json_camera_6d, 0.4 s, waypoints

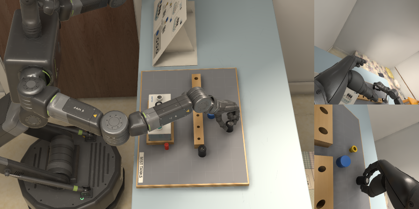R 271 73 1965, 32 78 53, 71 -57 41, 24, tips 15 26 124, 24 66 125, 6 65 125, -10 40 59, -21 39 54. L 61 -501 1979, 24 88 -42, -97 19 -14, 96, tips 15 12 123, 21 -106 124, 4 -106 125, -13 -107 122, -28 -104 102. Base. Camera 1637, -7 -63 -77
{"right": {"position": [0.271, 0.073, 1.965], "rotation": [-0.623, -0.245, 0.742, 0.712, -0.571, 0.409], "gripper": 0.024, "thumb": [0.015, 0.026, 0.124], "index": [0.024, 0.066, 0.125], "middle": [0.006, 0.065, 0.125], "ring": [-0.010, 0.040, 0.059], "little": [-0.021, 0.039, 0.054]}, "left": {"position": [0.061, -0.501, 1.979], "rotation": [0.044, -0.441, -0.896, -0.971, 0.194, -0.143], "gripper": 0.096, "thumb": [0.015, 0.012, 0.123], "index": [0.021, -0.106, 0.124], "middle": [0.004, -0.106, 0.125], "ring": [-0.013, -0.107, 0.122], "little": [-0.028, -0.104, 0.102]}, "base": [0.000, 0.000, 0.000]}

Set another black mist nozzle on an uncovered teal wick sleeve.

{"right": {"position": [0.241, 0.052, 1.943], "rotation": [-0.623, -0.245, 0.742, 0.712, -0.571, 0.409], "gripper": 0.010, "thumb": [0.016, 0.038, 0.122], "index": [0.023, 0.061, 0.124], "middle": [0.006, 0.059, 0.124], "ring": [-0.010, 0.041, 0.058], "little": [-0.021, 0.041, 0.052]}, "left": {"position": [0.061, -0.501, 1.979], "rotation": [0.045, -0.442, -0.896, -0.971, 0.193, -0.144], "gripper": 0.096, "thumb": [0.015, 0.012, 0.123], "index": [0.021, -0.106, 0.124], "middle": [0.004, -0.106, 0.125], "ring": [-0.013, -0.107, 0.122], "little": [-0.028, -0.104, 0.102]}, "base": [-0.001, 0.000, 0.000]}
